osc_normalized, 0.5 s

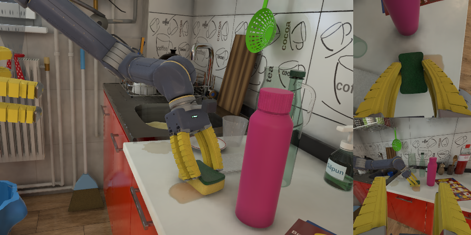R 589 -120 258, 40 91 -7, 90 -41 -17, 110. L 747 192 30, 50 -25 -83, -44 -90 0, 48. Camera 924 -374 337, -39 87 -29, 90 43 8

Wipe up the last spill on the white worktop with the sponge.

[0.000, 0.000, 0.000, 0.000, 0.000, 0.000, -1.00, -0.098, -0.367, -0.016, 0.000, 0.000, 0.000, 0.17]
